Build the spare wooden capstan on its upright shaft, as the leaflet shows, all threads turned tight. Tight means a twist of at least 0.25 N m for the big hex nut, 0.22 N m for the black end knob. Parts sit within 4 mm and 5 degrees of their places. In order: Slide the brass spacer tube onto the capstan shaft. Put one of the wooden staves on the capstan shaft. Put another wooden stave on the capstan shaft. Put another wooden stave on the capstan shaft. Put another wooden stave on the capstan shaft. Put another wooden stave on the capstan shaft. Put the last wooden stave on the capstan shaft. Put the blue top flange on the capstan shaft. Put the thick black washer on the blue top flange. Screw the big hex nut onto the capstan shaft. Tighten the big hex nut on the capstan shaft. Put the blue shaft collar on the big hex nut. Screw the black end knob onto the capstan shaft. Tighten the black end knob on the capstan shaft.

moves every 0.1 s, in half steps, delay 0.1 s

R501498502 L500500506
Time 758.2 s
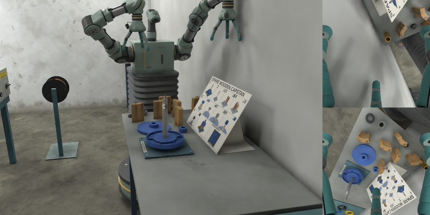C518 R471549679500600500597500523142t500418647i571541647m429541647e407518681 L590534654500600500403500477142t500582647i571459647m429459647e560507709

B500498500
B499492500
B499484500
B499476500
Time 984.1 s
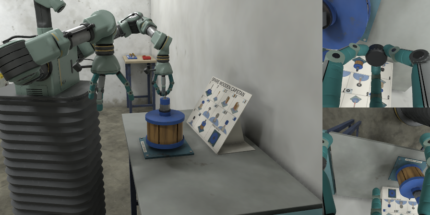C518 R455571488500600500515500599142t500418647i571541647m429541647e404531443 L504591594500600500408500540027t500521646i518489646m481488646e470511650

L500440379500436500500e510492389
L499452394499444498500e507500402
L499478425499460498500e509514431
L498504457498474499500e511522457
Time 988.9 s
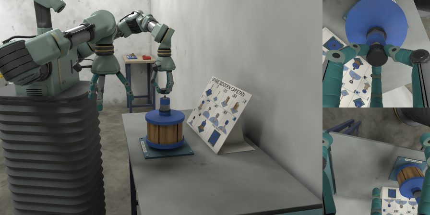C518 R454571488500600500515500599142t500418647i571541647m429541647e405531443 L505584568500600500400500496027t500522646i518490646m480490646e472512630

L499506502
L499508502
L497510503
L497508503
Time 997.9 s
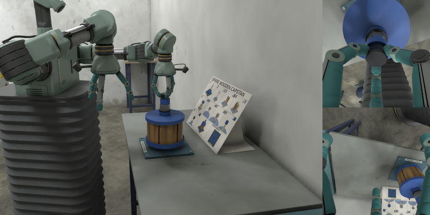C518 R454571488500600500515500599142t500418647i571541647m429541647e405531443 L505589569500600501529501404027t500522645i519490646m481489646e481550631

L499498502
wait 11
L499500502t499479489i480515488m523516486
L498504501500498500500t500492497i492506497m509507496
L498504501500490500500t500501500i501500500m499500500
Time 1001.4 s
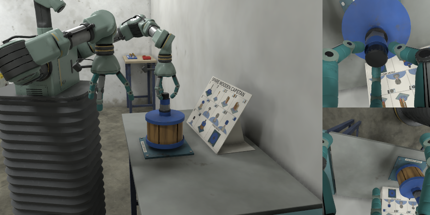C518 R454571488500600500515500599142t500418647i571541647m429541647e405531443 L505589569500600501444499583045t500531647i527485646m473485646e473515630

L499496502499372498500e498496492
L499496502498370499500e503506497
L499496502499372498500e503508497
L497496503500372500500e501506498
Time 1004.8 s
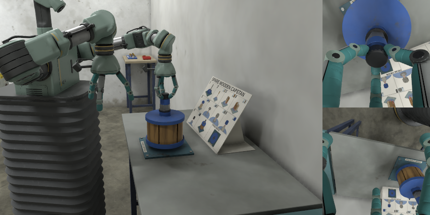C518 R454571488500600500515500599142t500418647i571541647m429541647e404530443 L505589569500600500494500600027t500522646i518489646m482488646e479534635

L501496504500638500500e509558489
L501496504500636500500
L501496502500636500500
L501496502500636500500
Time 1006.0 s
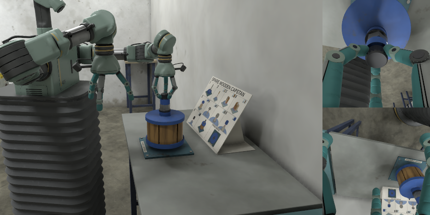C518 R454571488500600500515500599142t500418647i571541647m429541647e405531443 L505590569500600500564500423027t500522646i518489646m481488646e481551632

hold
hold
hold
hold
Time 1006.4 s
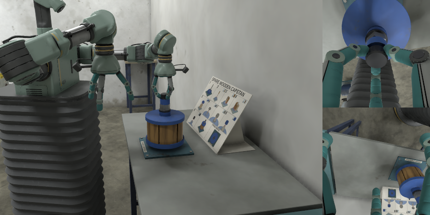C518 R454571488500600500515500599142t500418647i571541647m429541647e405531443 L505590569500600500547500412027t500522646i517489645m481488646e481552632

L499498502500500500500
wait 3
L498496501t500484493i484513490m518513490
L498496501499496498500t500497499i497502499m503503499
L498496499499488498500t500501500i501500500m499500500
L498496499500474500500t500503500i502499500m498499500
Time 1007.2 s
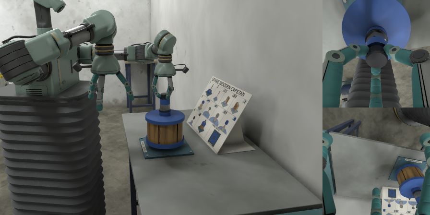C518 R454571488500600500515500599142t500418647i571541647m429541647e405531443 L505590569500600500548500412029t500523647i518488646m480487646e481551632

L498496499500438500500t500504500i503499500m498499500
L496498501500404500500t500506500i505498500m495499500
L496498501500380500500t500506500i507497500m494499500
L496498501500372500500
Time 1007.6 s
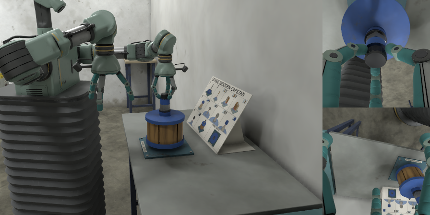C518 R455571488500600500515500599142t500418647i571541647m429541647e404531443 L506590569500600500578500438038t500528647i522486646m477485647e481546633

L496496501500368500500m498499500
L497496503499368498500
L497496503499368498500e496464499
L499496502500370500500
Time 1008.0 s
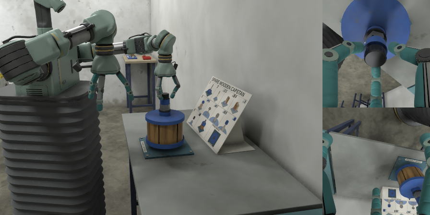C518 R454571488500600500515500599142t500418647i571541647m429541647e404531443 L505589569500600500599500513046t500531647i527484646m473484647e480537634

L499496502500370500500
L499496502500370500500
L497496503499370498500
L497498503499370498500
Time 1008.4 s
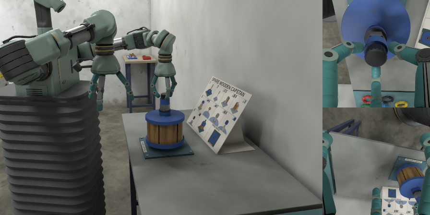C518 R455571488500600500515500599142t500418647i571541647m429541647e404531443 L505589569500600501560499580046t500531647i527484646m473484647e478529634

L497498503498370499500
L497498503498370501500
L499496502498370501500
L499496502500370500500
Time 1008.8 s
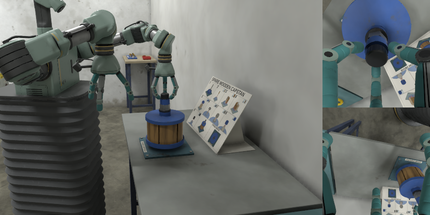C518 R454571488500600500515500599142t500418647i571541647m429541647e404531443 L505589569500600500485500599046t500531647i527484646m473484647e476521633

L499496502500368500500e482454474
L497496503500368500500e485464477
L499496502499370498500e492482486
L499498502499370498500e498496492
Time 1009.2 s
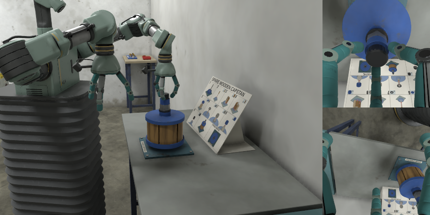C518 R454571488500600500515500599142t500418647i571541647m429541647e404531443 L505589569500600501418500557046t500531647i527484646m473484647e473514630

L497498503500370500500e501504496
L497498503500370500500e501504496
L497496503500370500500e503506495
L499498502499376498500e503508497
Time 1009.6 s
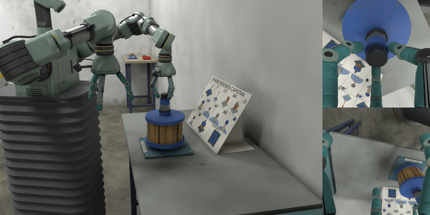C518 R455571488500600500515500599142t500418647i571541647m429541647e405531443 L505589569500600501402500482046t500531647i527484646m473484647e473514630

L499496502499412498500
hold
hold
hold
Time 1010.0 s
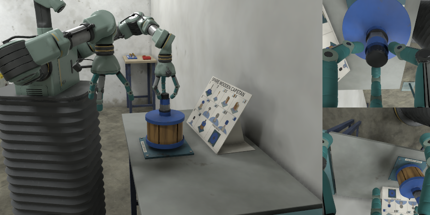C518 R454571488500600500515500599142t500418647i571541647m429541647e405531443 L505589569500600501421501438046t500531647i527484646m473484647e473514630

hold
Lt500495500i497502501m504503500
hold
Lt500495500i496502500m504503500
Lt500495500i495503500m505503500
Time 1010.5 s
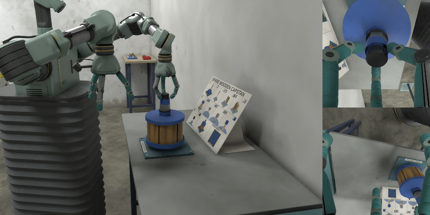C518 R454571488500600500515500599142t500418647i571541647m429541647e405531443 L505589569500600501421501438039t500527647i525485647m476486647e473514630

Lt500495500i495503500m505503500
Lt500495500m501500500
Lt500501500i495503500
Li495503499
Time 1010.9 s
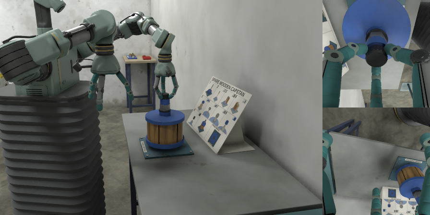C518 R454571488500600500515500599142t500418647i571541647m429541647e405531443 L505589569500600501421501438032t500523647i520488647m478487647e473514630

Lt500494498i494504497m507505497
Lt500483494i485509492m519511491
Lt500478490i479513487m525515486
hold
L499498502500524500500i479513487
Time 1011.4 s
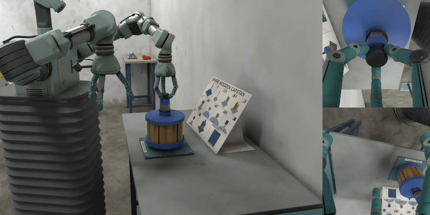C518 R454571488500600500515500599142t500418647i571541647m429541647e405531443 L505589569500600501421501438028t500522647i518489646m479488647e473514630

L499498502500568500500t500481491m523514487
L499498502500608500500
L499498502500630500500t500480490i478514486m525514485
L499498502500636500500
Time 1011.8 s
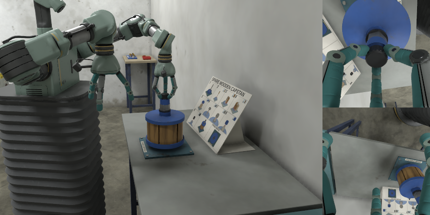C518 R454571488500600500515500599142t500418647i571541647m429541647e405531443 L505589569500600501403500477028t500522646i518489646m479488647e475520632

L499498502500638500500
L499496502501638502500t500477489i476516484m528515483
L499496502501638502500t500475487i473517481m530517481
L499496502500636500500t500474486i472518480m532518479e515560500
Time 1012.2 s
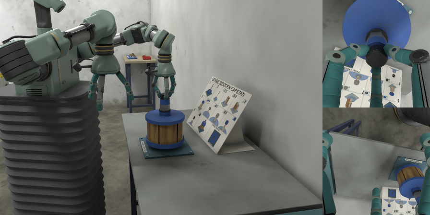C518 R454571488500600500515500599142t500418647i571541647m429541647e405531443 L505589569500600501418500557028t500522647i518489646m479488646e478528634

L499496502500636500500
L499496502500636500500m531517480
L501496502500638500500
L500496500500638500500
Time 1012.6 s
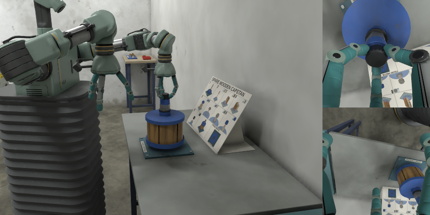C518 R454571488500600500515500599142t500418647i571541647m429541647e405531443 L505589569500600501487499599028t500522646i518490646m480489646e480538634

L498496501500638500500
L498496501500636500500e504558486
L498498501500638500500
L498498501500638500500
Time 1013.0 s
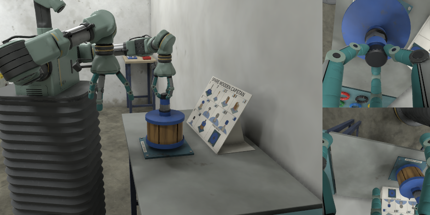C518 R454571488500600500515500599142t500418647i571541647m429541647e404531443 L505589569500600500565499576027t500522646i519490646m481488646e481547633

L498496501500638500500e501532483
L498496501500638500500e502516487
L498496501500638500500e502506491
L498496501500638500500e500504494
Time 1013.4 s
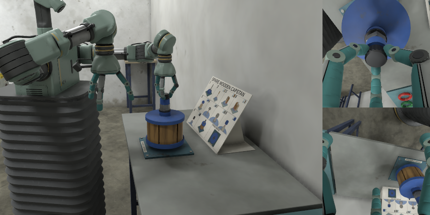C518 R455571488500600500515500599142t500418647i571541647m429541647e404531443 L505590569500600500600500503027t500521646i519489646m481488646e481551632

L498496501500636500500e501504489
L498496501500612500500i470518479m530518480
L498496501500568500500
hold
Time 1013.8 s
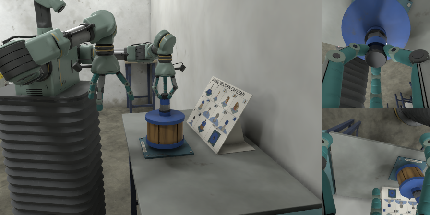C518 R454571488500600500515500599142t500418647i571541647m429541647e404531443 L505590569500600500574500433027t500521646i518489646m480488646e481552631

hold
hold
Lt500481490i477515485m524514486
L498496501500498500500t500493497i491505496m509505496
L496496501500490500500t500501500i501500500m499500500
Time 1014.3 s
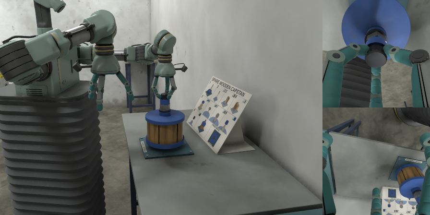C518 R454571488500600500515500599142t500418647i571541647m429541647e404531443 L505590569500600500570500429028t500521646i519489646m480488646e481552631

L496496501500474500500t500502500i502499500m498499500
L496496501500438500500t500503500i502499500m497499500
L496498501499402498500t500504500i502498500m497499500
L496498501499378498500t500508500i505496500m495498500
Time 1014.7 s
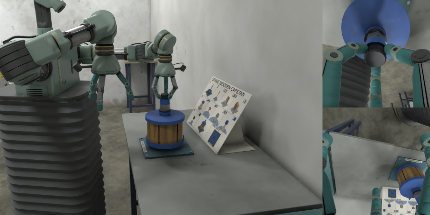C518 R455571488500600500515500599142t500418647i571541647m429541647e404531443 L505589569500600501589500454035t500525646i523487647m477486647e481549632

L496496501499370498500t500506500i506496499
L496496501500368500500
L497496503500368500500i502499500
L499498502498368501500
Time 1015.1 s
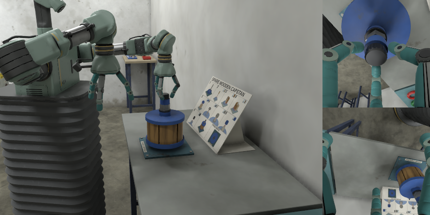C518 R454571488500600500515500599142t500418647i571541647m429541647e404531443 L505589568500600501595500532046t500531646i528484646m473485647e480539633

L499498502498368499500
L497498503499368498500i499501500
L497496503500368500500
L497496503500368500500
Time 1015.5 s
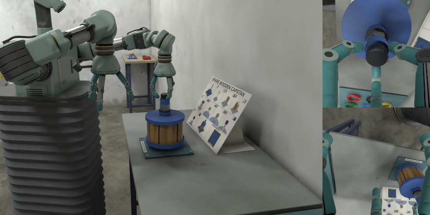C518 R455571488500600500515500599142t500418647i571541647m429541647e404531443 L505589568500600501543499590046t500531646i527484646m473485647e478531634

L499496502500366500500
L499496502500366500500
L499496502499368498500
L497496503499368498500
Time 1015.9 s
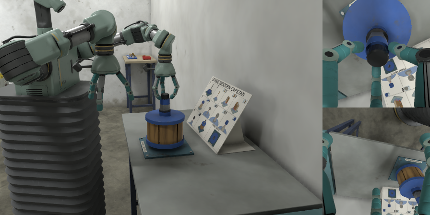C518 R454571488500600500515500599142t500418647i571541647m429541647e404531443 L505589568500600501463499593046t500531646i527485646m473485647e476522632

L497498503499368498500
L497496503500368500500
L499496502500368500500e489476482
L499496502499368498500e495488489
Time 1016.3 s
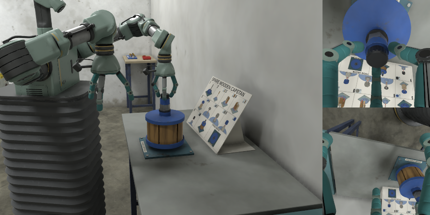C518 R454571488500600500515500599142t500418647i571541647m429541647e405531443 L505589568500600501407500538046t500531646i527485646m473485647e473514629

L499498502499368498500e501502496
L497498503499368498500e501502496
L497498503498366501500e501504496
L497498503498366501500e501502496
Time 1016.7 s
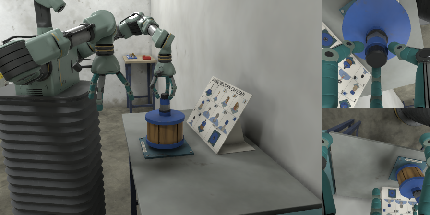C518 R455571488500600500515500599142t500418647i571541647m429541647e405531443 L505589568500600501409500459046t500531646i527485646m473485647e473514629

L499496502499374498500
L499496502499412498500
hold
hold
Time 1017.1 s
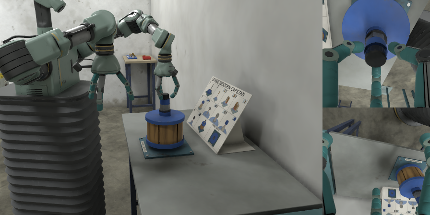C518 R454571488500600500515500599142t500418647i571541647m429541647e405530443 L505589568500600500447500415046t500531646i527485646m473485647e471511628

L497498503500498500500
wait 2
L499496502t500496500i497502500m504502500
Li496502500
Lt500496500i496502500m504502500
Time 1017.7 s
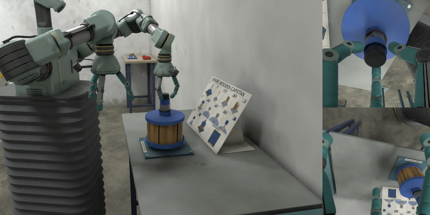C518 R455571488500600500515500599142t500418647i571541647m429541647e405531443 L505589568500600501448501415043t500529646i526485646m475486647e471511628

Lt500496500i496502500m504502500
Lt500496500i496502500m504502500
Lt500496500i496502500m504502500
Lt500496500i496502500m500500499
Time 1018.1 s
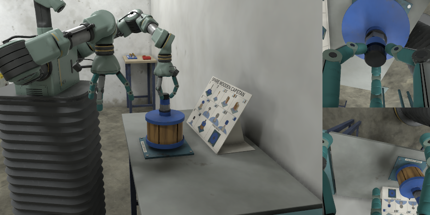C518 R454571488500600500515500599142t500418647i571541647m429541647e405531443 L505589568500600500448501415033t500524646i521488647m478487647e471511628

Lt500496500i499500500m500500499
Lt500496498i494503497m507504497
Lt500489495i485509492m518510492
Lt500483492i477514487m525515487
Lt500484492m524514487
L497498503500508500500t500484492i478512488
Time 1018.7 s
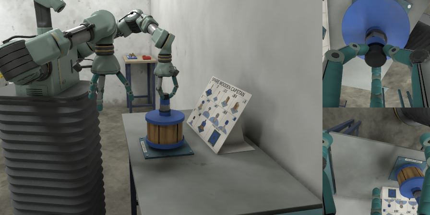C518 R455571488500600500515500599142t500418647i571541647m429541647e405531443 L505589568500600500448501415028t500521646i519490646m480489646e471511628

L497498503500546500500i479511488
L497498503500588500500m523512487
L497498503500620500500
L497496503500630500500
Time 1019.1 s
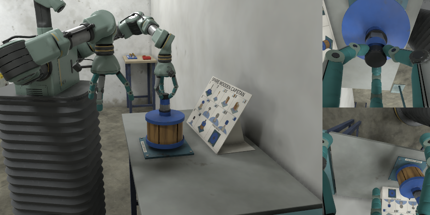C518 R454571488500600500515500599142t500418647i571541647m429541647e404531443 L505589568500600501417501444027t500521646i519490646m480489646e474516630

L499496502500632500500
L499498502500632500500
L499498502500634500500t500483491i477511487m525513486
L500496500501634502500t500480490i475513485m528514484
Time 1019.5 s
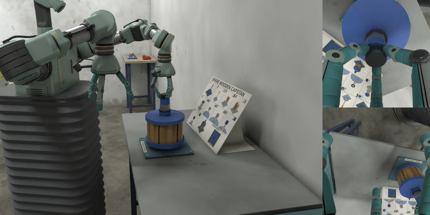C518 R454571488500600500515500599142t500418647i571541647m429541647e404531443 L505589569500600500402500522027t500521646i519490646m479489646e477524633

L500496500501634502500t500478488i472514482m531516481
L500496500500632500500t500477487i471515481m532516479
L500496500498632501500t500476487
L500496500500634500500i471514481m532516480e511558495
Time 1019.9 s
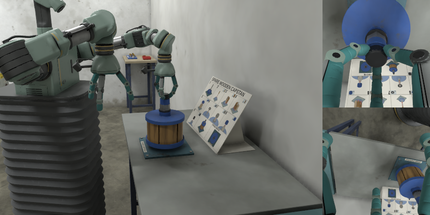C518 R454571488500600500515500599142t500418647i571541647m429541647e405531443 L505589569500600501449500586027t500521646i518491645m480490646e479533634

L500496500500634500500
L499496498500634500500
L499496498500632500500
L499496498500634500500
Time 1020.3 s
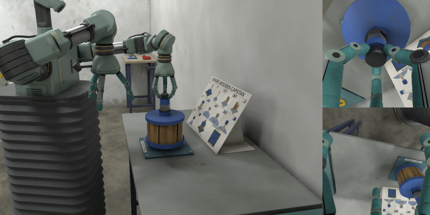C518 R454571488500600500515500599142t500418647i571541647m429541647e404531443 L505589569500600501527499596027t500521646i519491645m480489646e480542634

L497496497500634500500e503554482
L497496497500634500500
L497496497500634500500i469512481m530517480
L497496497501634502500e500524485
